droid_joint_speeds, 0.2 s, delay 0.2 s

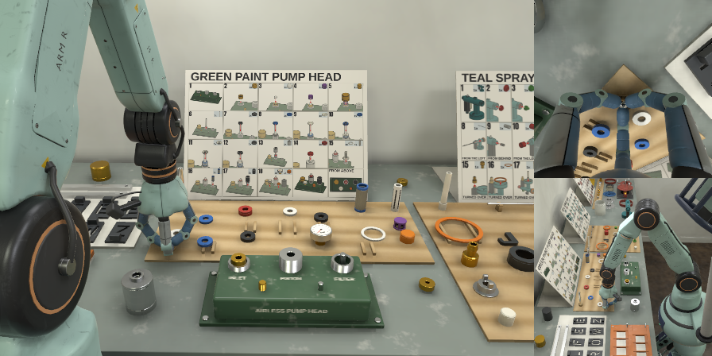R joints 6 23 129 2 21 -20, 355 -40 4, 0 0 -100, 98 21 0, 9, tips 0 -12 133, 11 6 133, -11 6 133. Torso joints 280. Base. Camera -334 -246 501, 89 3 -45, 3 -100 0

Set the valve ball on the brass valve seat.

[0.19, -0.34, 0.11, 0.05, 0.23, -0.23, 1.00, 0.000, 0.000, 0.000, 0.000, 0.000, 0.000, 0.000, 0.000, 0.000, 0.000, 0.000, 0.000, 0.00]
